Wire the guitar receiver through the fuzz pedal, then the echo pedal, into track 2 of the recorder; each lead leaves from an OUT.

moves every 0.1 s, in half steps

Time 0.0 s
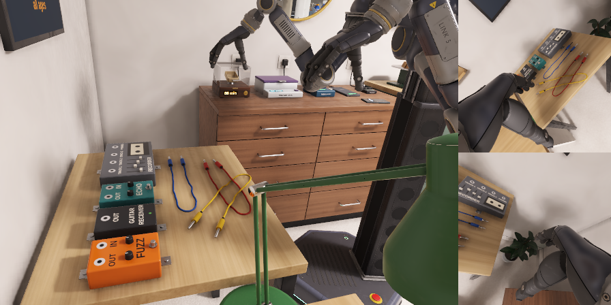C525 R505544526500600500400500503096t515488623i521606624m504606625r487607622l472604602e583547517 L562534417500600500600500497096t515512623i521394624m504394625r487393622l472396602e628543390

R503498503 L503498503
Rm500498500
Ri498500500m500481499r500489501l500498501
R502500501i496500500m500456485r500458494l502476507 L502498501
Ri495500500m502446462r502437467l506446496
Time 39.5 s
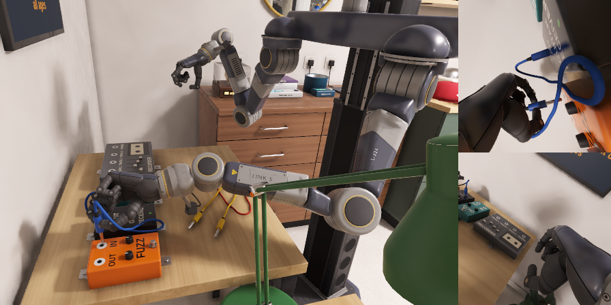C525 R467564513485595473413474457014t517526606i517567608m506543574r490540566l478539560e527592542 L443594362445532423583512445002t519467607i521444609m507455562r490457555l478458551e568589375

L503512499
L502512501
L502514501
L504516500t500490495i500511494
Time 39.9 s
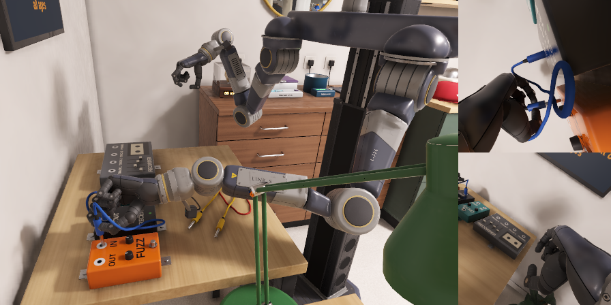C525 R467564513485595473413474457014t517526606i517567608m506543574r490540566l478539560e527592542 L443595363444532423583512445002t517466607i520444609m507455562r490457555l478458551e568590376

Lt501488494i500513492r500500501
L503512497t503487493i502515491
Lt503485492i502516490
Lt504484491i502517489
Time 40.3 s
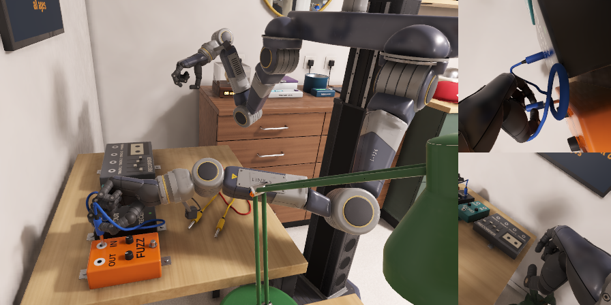C525 R467564513485595473413474457014t517526606i517567608m506543574r490540566l478539560e527592542 L443596363444532423583512445001t515466606i519444609m507455562r490457556l478458551e569590377

R503498499 L503508497t505483490i504518488
L503496497t505483490
L503484497r500500499
L501476498i504517489
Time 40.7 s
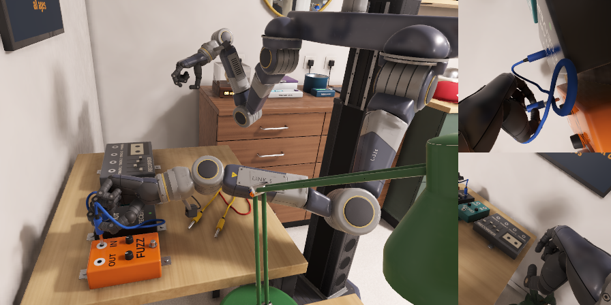C525 R467564513485595473413474457014t517526606i517567608m506543574r490540566l478539560e527592542 L443594362445532423583512445002t516466607i519444608m507455562r490457556l478458551e569589376

L502474501t503488494i503513493
L504484502t502492496i502510495
L504492500
hold
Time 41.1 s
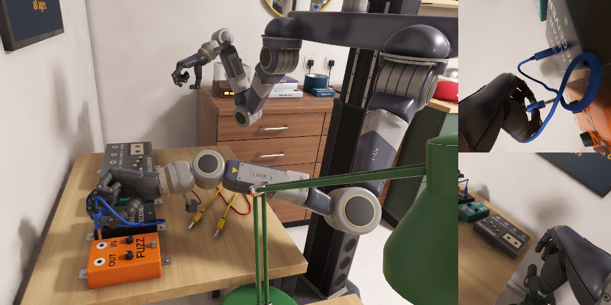C525 R467564513485595473413474457014t517526606i517567608m506543574r490540566l478539560e527592542 L443592363445532423583512445002t517466607i519444609m507455562r490457556l478458551e568588375

hold
L500502500502500494500
L500504500505500489500
L501506498505500487500
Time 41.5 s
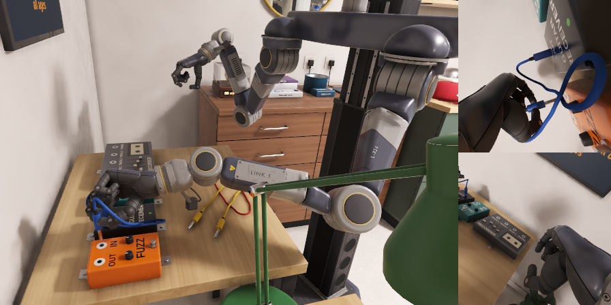C525 R467564513485595473413474457014t517526606i517567608m506543574r490540566l478539560e527592542 L442593363446537424583508445002t517466607i519444609m507455562r490457556l478458551e567587373

L502508501506500490500
L502510501505500493500
L502512501
L502512501
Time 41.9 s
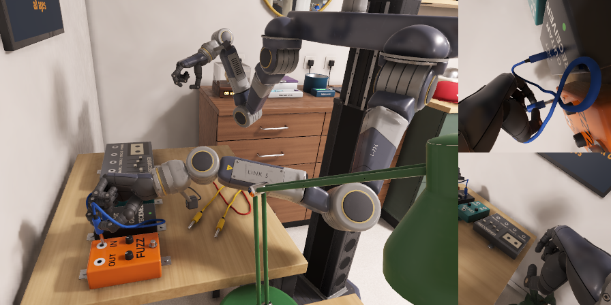C525 R467564513485595473413474457014t517526606i517567608m506543574r490540566l478539560e527592542 L442595363448541425584506445002t517467607i519444609m507455562r490457556l478458551e566585372

L503512499
L503514499
L504518500t502490495i502512493
L504518500t503488494i503514492
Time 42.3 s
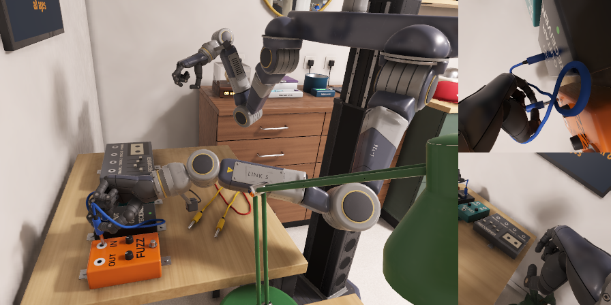C525 R467564514485595473413474457014t517526606i517567608m506543574r490540566l478539560e527592542 L442596363447540425583507445002t516466606i520444609m507455562r490457556l478458551e566586373

Lt503486493i502515491
L504516495t504485492i502516489
Lt505483490i504518488
L503512497
